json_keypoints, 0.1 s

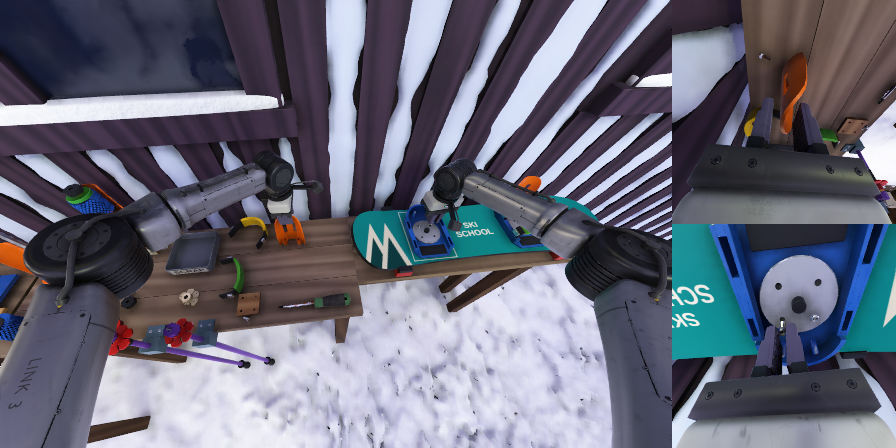R 628 -359 84, 0 0 -100, -9 100 0, 10. L 648 95 130, 0 0 -100, -100 5 0, 27. Base. Head -6 55. Camera 232 -8 661, 57 -6 -82, -11 -99 0
{"right": {"points": [628.6, -358.7, 204.4, 629.5, -373.6, 84.4, 626.8, -344.1, 84.4]}, "left": {"points": [647.2, 94.9, 249.7, 624.0, 95.9, 129.6, 671.2, 93.3, 129.8]}, "base": [0.0, 0.0, 0.000], "head": [-0.107, 0.960]}

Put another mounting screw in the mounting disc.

{"right": {"points": [627.9, -359.8, 201.9, 628.6, -369.0, 81.8, 626.7, -348.8, 82.0]}, "left": {"points": [647.2, 95.0, 241.7, 624.0, 95.9, 121.6, 671.2, 93.3, 121.8]}}
